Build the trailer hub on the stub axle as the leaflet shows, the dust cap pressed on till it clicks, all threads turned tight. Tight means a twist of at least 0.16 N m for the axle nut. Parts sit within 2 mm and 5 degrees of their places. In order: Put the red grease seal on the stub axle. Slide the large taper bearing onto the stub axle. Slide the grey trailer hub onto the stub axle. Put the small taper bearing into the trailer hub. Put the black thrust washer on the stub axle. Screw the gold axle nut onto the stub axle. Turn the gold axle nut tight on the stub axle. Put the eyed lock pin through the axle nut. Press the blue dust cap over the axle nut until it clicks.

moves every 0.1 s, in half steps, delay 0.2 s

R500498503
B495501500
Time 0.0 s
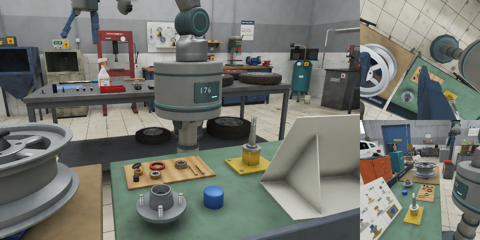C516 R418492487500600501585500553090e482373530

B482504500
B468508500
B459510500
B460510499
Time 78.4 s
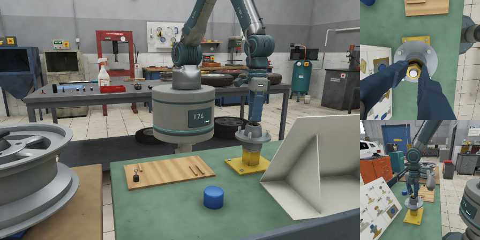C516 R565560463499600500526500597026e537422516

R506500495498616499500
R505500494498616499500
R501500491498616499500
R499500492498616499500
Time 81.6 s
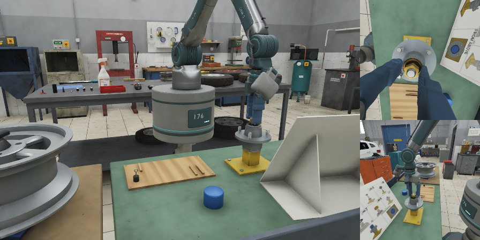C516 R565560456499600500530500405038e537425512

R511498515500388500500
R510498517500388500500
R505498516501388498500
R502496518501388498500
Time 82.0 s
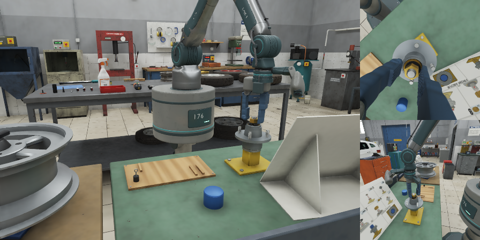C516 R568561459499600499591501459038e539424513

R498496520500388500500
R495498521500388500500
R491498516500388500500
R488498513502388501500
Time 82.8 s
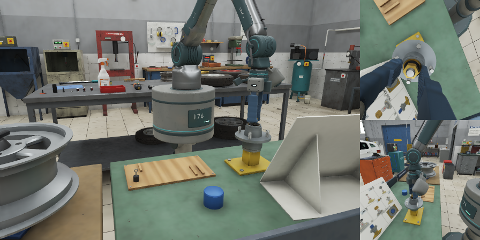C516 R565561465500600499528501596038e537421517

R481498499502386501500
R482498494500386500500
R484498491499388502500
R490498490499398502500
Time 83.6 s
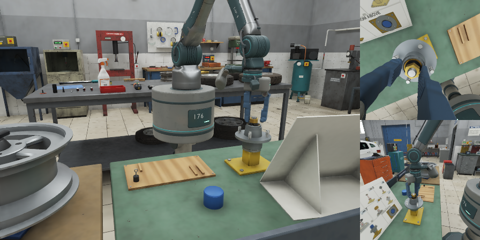C516 R560560461500600500406500535038e534422514

hold
hold
R499498502500502500462
hold
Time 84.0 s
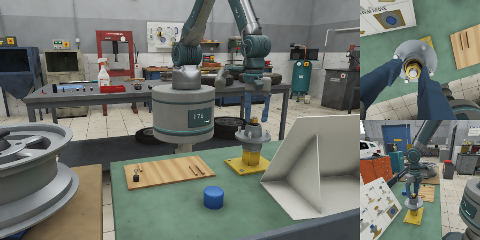C516 R561560461499600500405500532038e535422515

hold
hold
R499496504498516499500
R500496507498546499500
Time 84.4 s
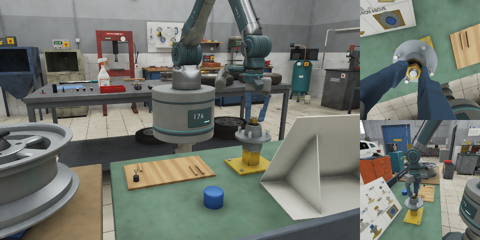C516 R561561461499600500405499532026e535422515

R503496510501576498500
R505496511501598498500
R507498510498608499500
R509498509500612497500
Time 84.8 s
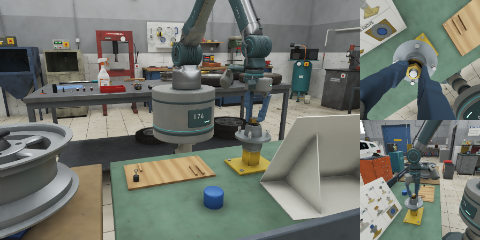C516 R562561463499600500434500575026e535422515

R510498507500614497500
R510498503500614497500
R510496503500612497500
R508496499500612497500
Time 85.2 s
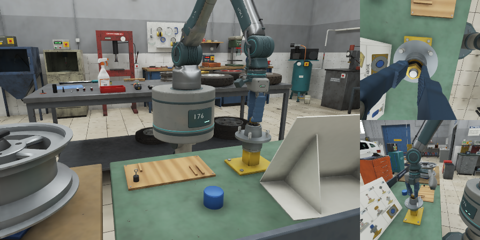C516 R564561463499600500513500599026e537422516

R508496496500614497500
R506498495498614499500
R505498494498614499500
R503498492498614499500
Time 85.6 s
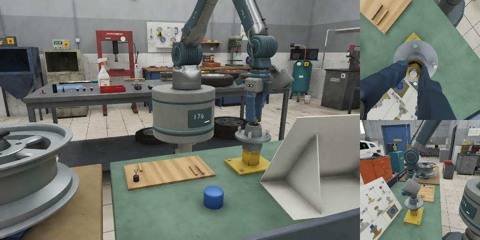C516 R567561462499600500583501555026e538423515

R499498492498614499500
R497498490500614500500
R496498492500612500500
R492498494499612502500
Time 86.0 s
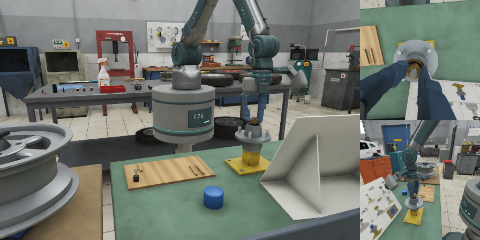C516 R567561459500600500596500473026e538424513

R491498496499614502500
R488498496500614500500
R488498499500614500500
R487498501500614503500
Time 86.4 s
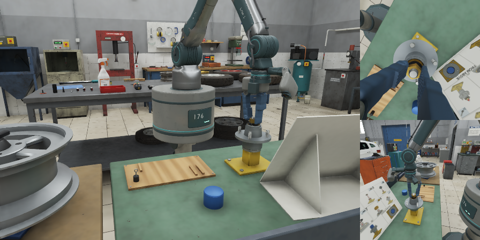C516 R565561457500600500543500410026e537424512

R488498503502612501500
R488496506500612500500
R489498509502604501500
R491496509502588501500
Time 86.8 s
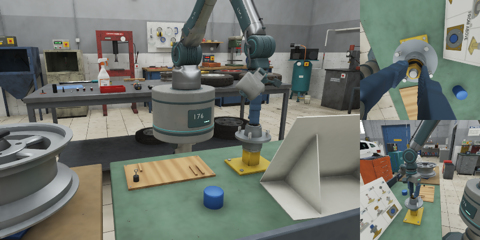C516 R562561457500600499461499408026e536424513

R494496508502560501500
R498496506502528501500
hold
hold
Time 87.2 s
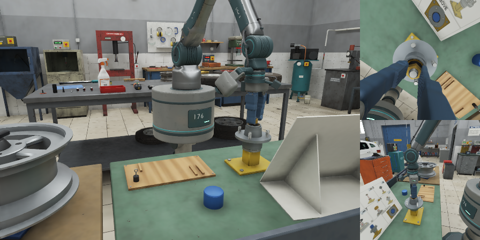C516 R561561458499600499424499435026e535423513

R500498503501500498512
hold
hold
hold
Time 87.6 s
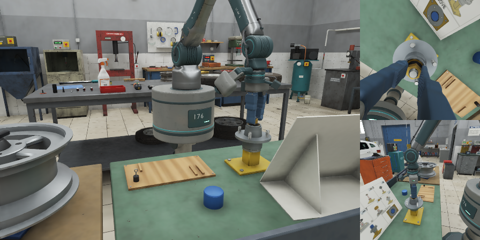C516 R561561458500600500423500436038e535423513

R499496502500494500500
R500496497500468500500
R501498491500438500500
R507498490500412500500
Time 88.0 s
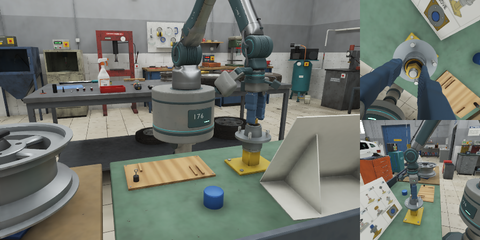C516 R561561458500600500430500428038e535423513

R513498492500396500500
R517498497498390499500
R516498502498388499500
R515496506498388499500
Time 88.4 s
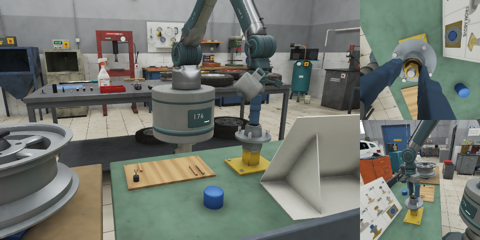C516 R564561456500600500496500400038e536425511

R515498511500388500500
R513498512500388500500
R511498515498386499500
R507496517498386499500
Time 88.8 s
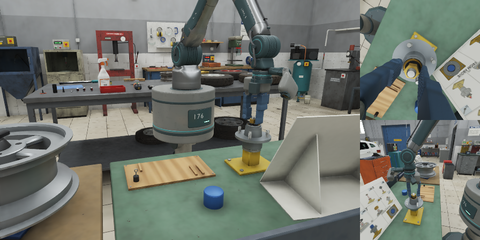C516 R567561457499600500573501431038e538425512

R503496520500388500500
R500498520503388500500
R496498519503388500500
R493498517500388500500
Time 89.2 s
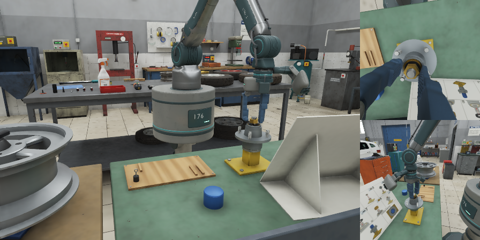C516 R568561461499600500599501510038e539424514

R491498516500388500500
R487498515500388500500
R485498511500388500500
R481496509500388500500
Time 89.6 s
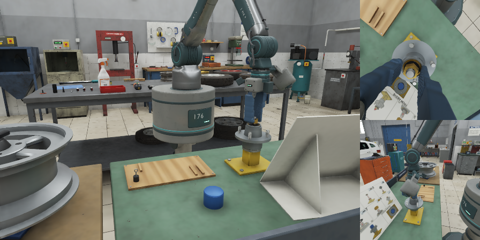C516 R566561464500600499558501581038e538422516

R482496504502388501500
R481498499502388501500
R482500497500388500500
R483498493500388500500
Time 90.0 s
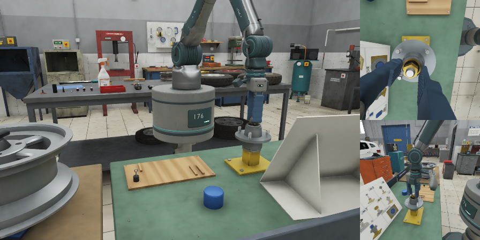C516 R563561465500600500477500597038e536421516

R487496491499390502500
R494498488499404502500
R501498488499424502500
R502498494499456502500
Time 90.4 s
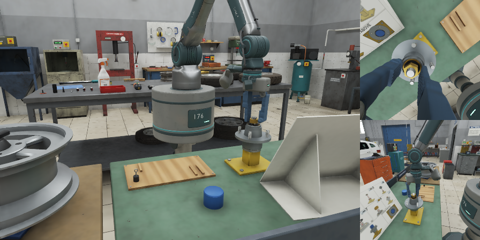C516 R560561462500600500414500552038e534422515

hold
hold
hold
R500498503500500500462
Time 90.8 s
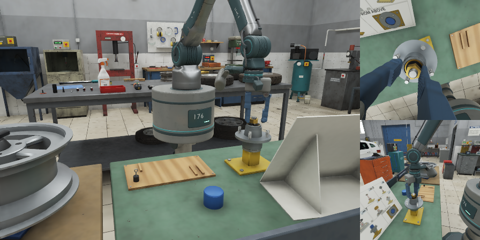C516 R560561461499600500406500534038e535422515

hold
hold
hold
hold
hold
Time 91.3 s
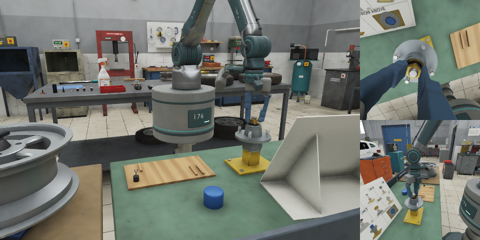C516 R561561461499600500406499534026e535422515

R499496502500506500500
R499496504500532500500
R501498508498562499500
R503498510500586497500
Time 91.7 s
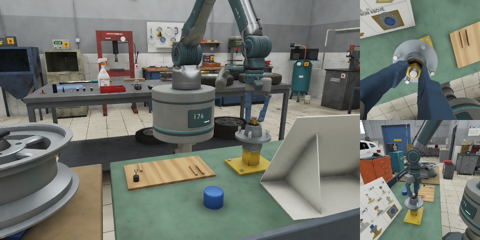C516 R561561462499600500410499543026e535422515

R506498509501604498500
R509498509501612498500
R510498507500612497500
R509498504500612497500
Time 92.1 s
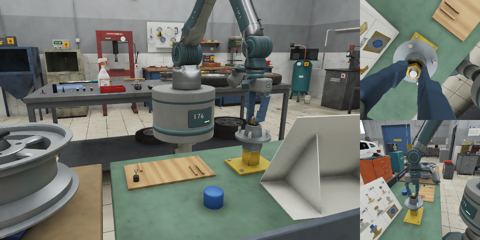C516 R563561463499600500462500593026e536422515

R509498501500614497500
R510498500498614499500
R508498499498612499500
R507498497498612499500
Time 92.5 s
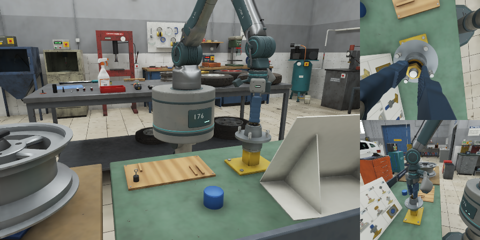C516 R565561463499600500544501590026e537423515

R504498495498614499500
R502498494498614499500
R500498493498614499500
R497498493500614500500
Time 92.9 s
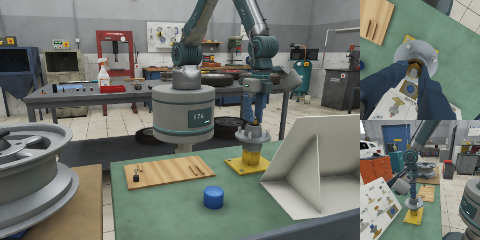C516 R567561461499600500597500526026e538423514

R496498492500614500500
R495498494500614500500
R492498494499612502500
R490498497499612502500
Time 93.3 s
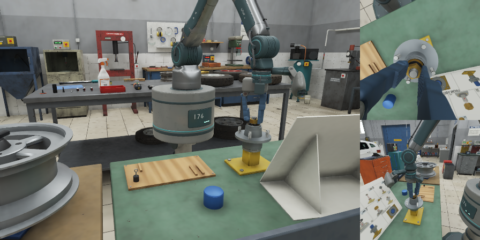C516 R566561458500600500583500444026e538424513

R488498499500614500500
R487498501500614500500
R488498503502612501500
R488498506502612501500
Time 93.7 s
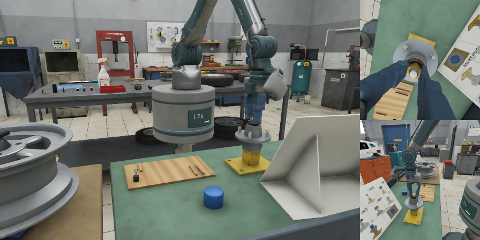C516 R564561457500600499513499401026e536424512

R490498507502610501500
R491498509502596501500
R494498508502576501500
R496498505502544501500
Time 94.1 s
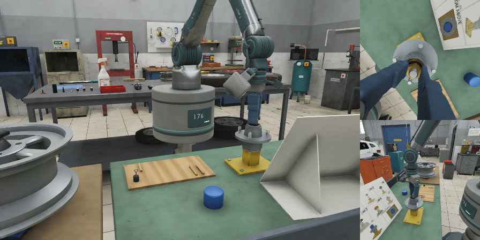C516 R562561458500600499438499421026e535424513

hold
hold
R500498503500500500500
hold
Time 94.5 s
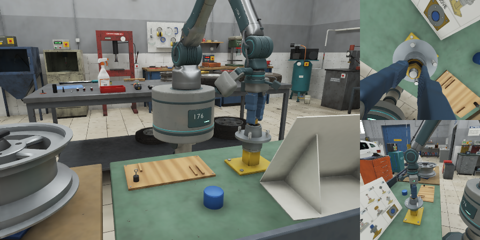C516 R561561458499600499424499435026e535424513

hold
R500498503501500498512
hold
R500498503500500500500
hold
R500498500500496500500
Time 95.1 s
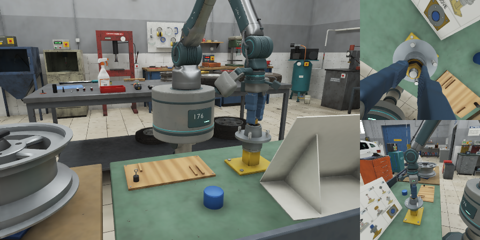C516 R561561458500600500424500435036e535424513

R501498496500470500500
R501496491500438500500
R506496492500412500500
R512498494500396500500
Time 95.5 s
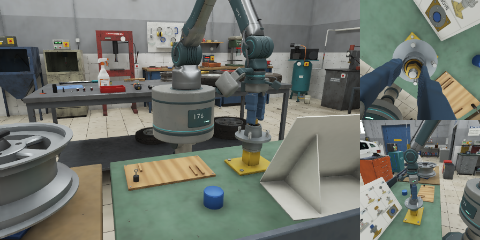C516 R561561457499600500435499424038e535424512

R516498499500388500500
R518498503498388499500
R515498506500388497500
R515498511500388500500
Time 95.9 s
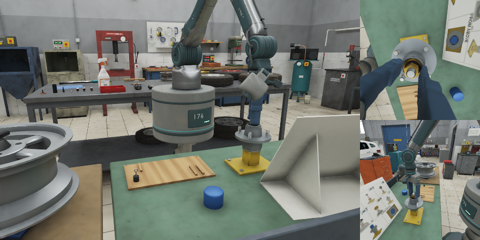C516 R564561456499600500508500400038e537425512

R513498512500388500500
R511498515500388500500
R507496517501388498500
R504496518501388498500
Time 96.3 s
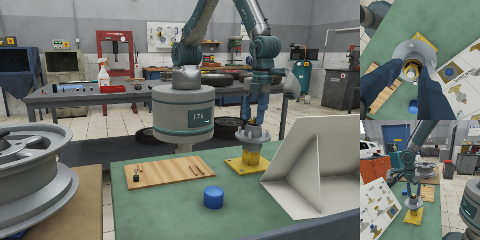C516 R567561458499600500580501440038e539425513

R500498517500388500500
R496498519500388500500
R493498520501386498500
R490496517501386498500
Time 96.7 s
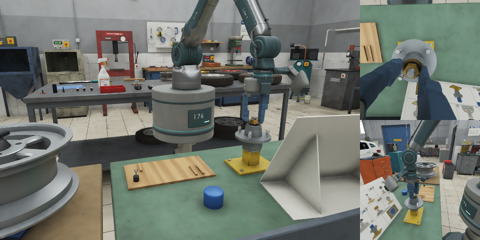C516 R568561461499600499598501521038e539424515

R485498514500388500500
R483498510500388500500
R483498507502388501500
R482496504502388501500
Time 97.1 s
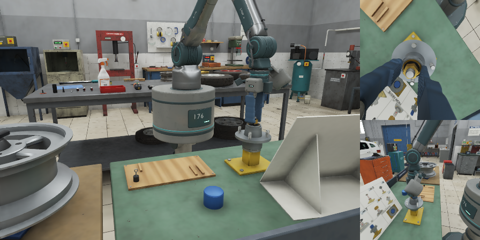C516 R566561464500600499548501588038e537422516

R483498500500388500500
R482498497500388500500
R483498493499388502500
R487498491499390502500
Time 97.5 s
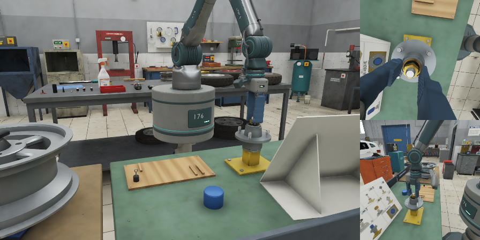C516 R562561464500600500466500594038e535421516

R494498488499404502500
R501498488500424500500
R502498494500456500500
hold
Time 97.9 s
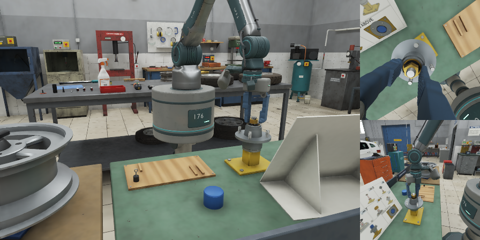C516 R560561462500600500410500544038e535422514

hold
R500496503
hold
hold
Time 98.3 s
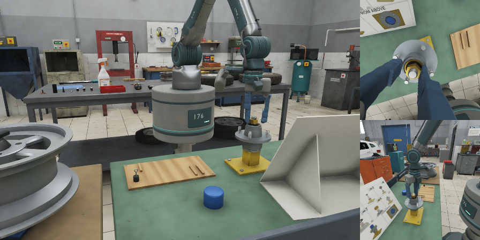C516 R560561461500600500406500533038e535422514

R499498502500500500462
hold
hold
hold
hold
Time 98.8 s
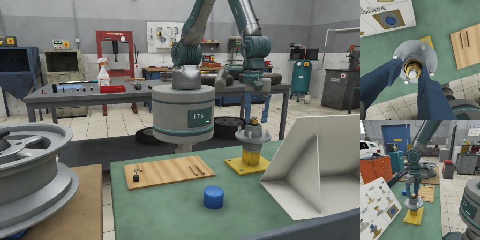C516 R561561461500600500406500533032e535422514

hold
R499498504498518499500
R501498508498546499500
R503498510500574500500
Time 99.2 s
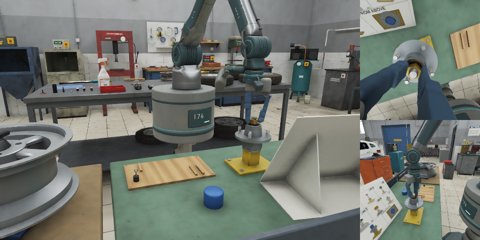C516 R561561461499600500406499534026e535422514

R506498512500598500500
R507498510501610498500
R510498510500612497500
R510498507500612497500
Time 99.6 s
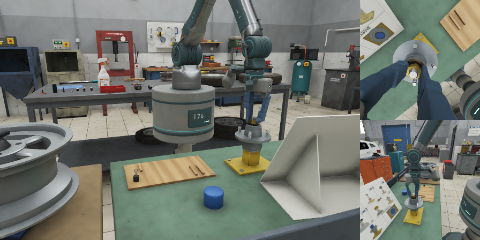C516 R562561463499600500443500582026e536422515

R512498504500612497500
R512498501500612497500
R510498500500612497500
R510498497498612499500
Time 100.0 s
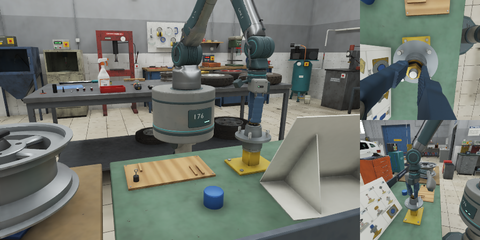C516 R565561463499600500524500597026e537422515

R506498495498614499500
R505498494498614499500
R503498492498614499500
R499498492498614499500
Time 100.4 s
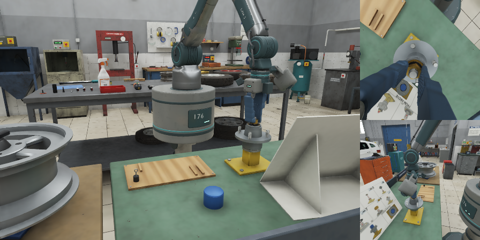C516 R567561461499600500589501546026e538424514

R497498490498614499500
R496498492499612502500
R493498493499612502500
R489498495500614500500
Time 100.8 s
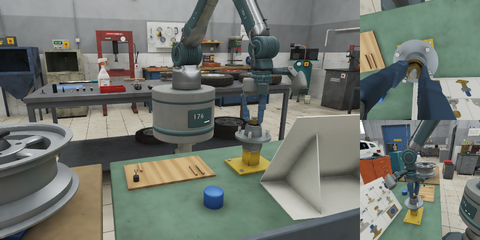C516 R567561459500600500593500463026e538424513

R488498496500614500500
R488498499499612502500
R487498501500612503500
R486498505502614501500
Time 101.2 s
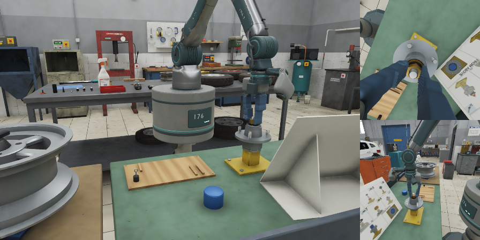C516 R565561457500600500533500406026e537424512

R485498507502614501500
R489498509502604501500
R491498509502588501500
R494498508502560501500
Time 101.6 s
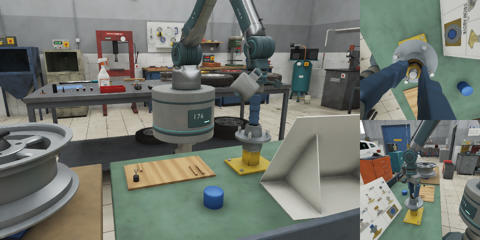C516 R562561457500600499451499413026e535424512

R498498506500526500500
R499498504
hold
hold
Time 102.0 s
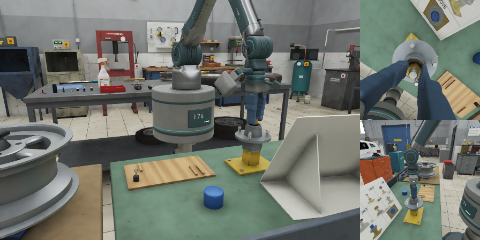C516 R561561458500600499423499436026e535423513

R499498504502500501512
hold
hold
hold
R500498503
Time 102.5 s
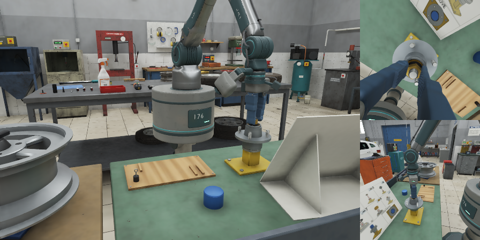C516 R561561458499600500423499436034e535424513

hold
R501498498500482500500
R501498491500452500500
R504498488500424497500
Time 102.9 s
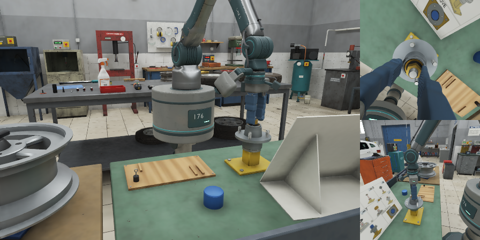C516 R561561458499600500426499432038e535424512

R509498491500402497500
R514498498500392500500
R519496501499388502500
R519496504498388499500
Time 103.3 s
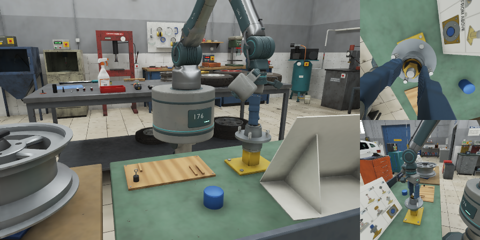C516 R563562456500600500486500401038e536425511

R514498508498388499500
R512498511500388500500
R512498514500388500500
R510498517501386498500
